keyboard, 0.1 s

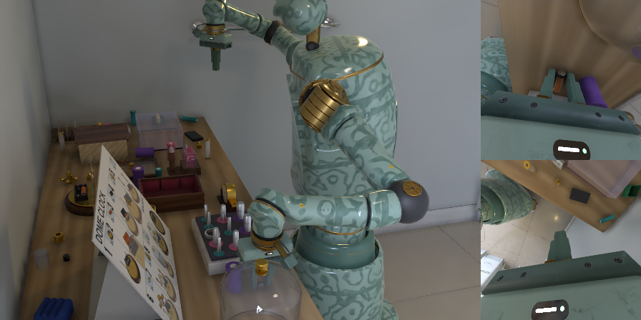R -82 461 1817, 1 100 -1, -84 1 54, 0. L 56 730 937, -6 99 15, -95 -1 -31, 23. Base. Camera 1493, 1 42 91, 100 -1 0

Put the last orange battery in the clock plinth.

L> x23
